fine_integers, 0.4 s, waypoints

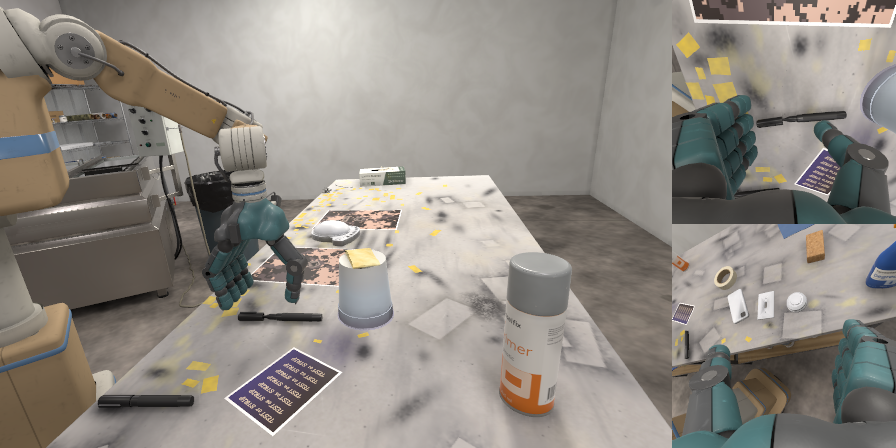R 649 -263 1159, 35 56 -75, 55 -77 -31, 156, tips 0 -96 181, 43 93 184, 14 93 184, -14 93 184, -43 93 184. L 291 448 1015, -1 -2 -100, 71 70 -2, 89, tips 0 59 180, 43 -56 184, 14 -56 184, -14 -56 184, -43 -56 184. Camera 916 263 1345, -82 47 -32, 52 85 -8
64883,-26341,115859,-24791,-6513,-7056,15640,0,-9583,18063,4273,9286,18368,1424,9286,18367,-1424,9286,18368,-4273,9286,18368,29098,44850,101501,12095,28982,-302,8925,0,5899,18050,4273,-5606,18371,1424,-5606,18371,-1424,-5606,18371,-4273,-5606,18371

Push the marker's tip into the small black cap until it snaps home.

64871,-26324,115869,-24787,-6512,-7072,15640,0,-9581,18064,4273,9284,18368,1424,9284,18368,-1424,9284,18368,-4273,9284,18368,29066,44772,101501,12107,28981,-380,11766,0,8050,17850,4273,-7657,18221,1424,-7657,18221,-1424,-7657,18221,-4273,-7657,18221
